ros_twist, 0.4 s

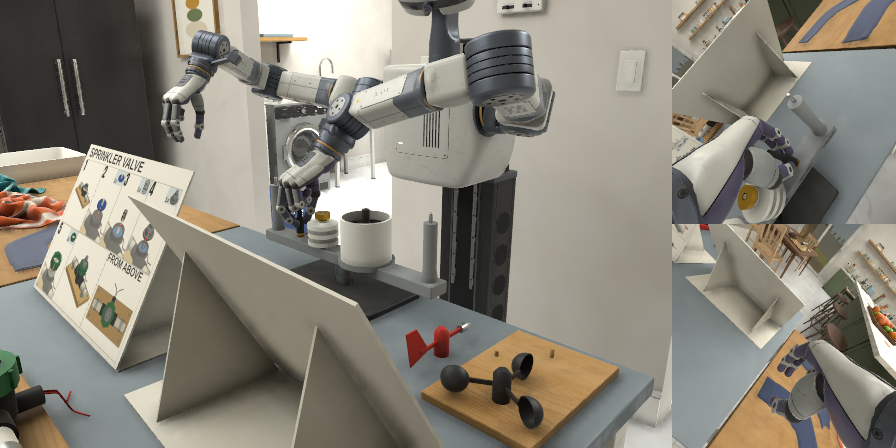R 520 -375 253, 0 0 -100, 98 17 0, 37, tips 15 21 124, 24 73 125, 7 73 125, -10 40 66, -22 39 59. L 480 -12 112, 0 0 -100, -92 39 1, 8, tips 15 -36 124, 23 -59 125, 6 -59 124, -10 -40 61, -21 -40 55. Camera 1124 820 417, -63 -72 -29, -74 67 -3

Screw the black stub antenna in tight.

right_twist: {linear: {x: 0.000, y: 0.000, z: 0.000}, angular: {x: 0.00, y: 0.00, z: 0.00}}
right_gripper: {position: 0.038}
right_thumb: {thumb_x: 0.000, thumb_y: 0.000, thumb_z: 0.000}
right_index: {index_x: 0.000, index_y: 0.000, index_z: 0.000}
right_middle: {middle_x: 0.000, middle_y: 0.000, middle_z: 0.000}
right_ring: {ring_x: 0.000, ring_y: 0.000, ring_z: 0.000}
right_little: {little_x: 0.000, little_y: 0.000, little_z: 0.000}
left_twist: {linear: {x: -0.001, y: 0.000, z: 0.000}, angular: {x: -0.01, y: -0.01, z: -1.45}}
left_gripper: {position: 0.000}
left_thumb: {thumb_x: 0.000, thumb_y: 0.000, thumb_z: 0.000}
left_index: {index_x: 0.000, index_y: 0.000, index_z: 0.000}
left_middle: {middle_x: 0.000, middle_y: 0.000, middle_z: 0.000}
left_ring: {ring_x: 0.000, ring_y: 0.000, ring_z: -0.004}
left_little: {little_x: -0.001, little_y: -0.001, little_z: -0.006}
